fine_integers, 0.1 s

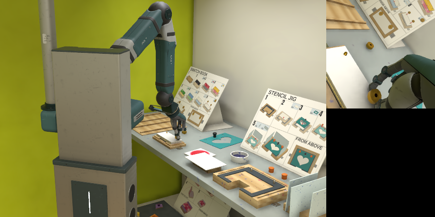R 447 -160 42, 0 0 -100, 91 -41 0, 0, tips 3 36 124, 29 57 125, 6 45 69. Base. Camera -1297 -591 683, 92 27 -27, 28 -96 0
44713,-16007,4159,26394,17008,-13,39,260,3561,12418,2873,5716,12505,645,4485,6903,0,0,0

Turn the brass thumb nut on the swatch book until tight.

44680,-16008,4180,26395,17009,-16,0,1183,4221,12395,2353,4959,12271,645,4481,6825,0,0,0
